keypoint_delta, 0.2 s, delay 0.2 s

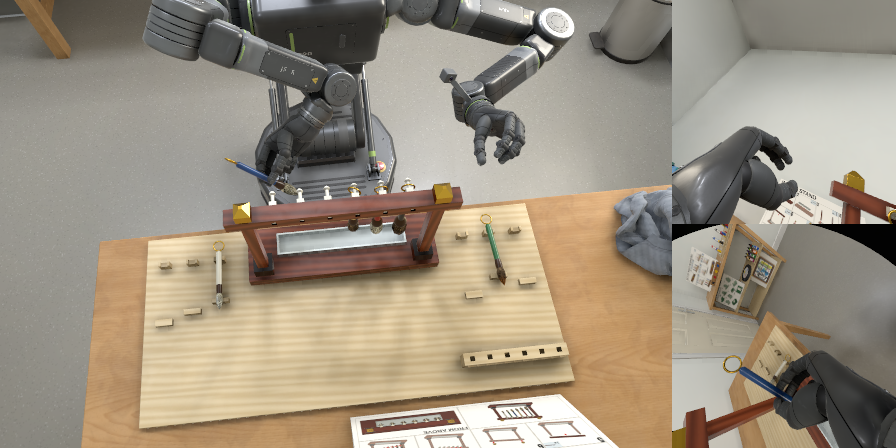R -144 889 499, -25 11 -96, -68 69 26, 7, tips 15 38 123, 22 60 123, 4 61 122, -10 40 66, -21 39 60. L 273 818 501, -32 -8 -94, -68 71 18, 21, tips 15 -28 125, 23 -65 126, 6 -65 125, -10 -40 66, -22 -39 60. Base. Camera 1090, -1 91 41, 100 2 0

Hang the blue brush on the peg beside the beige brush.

R525515491582479502582455484t501511496i500495498m501496498r500500500l500499500 L500500500503498500497504501t500500500i500500500m500500500r500500499l500499500 B500500500
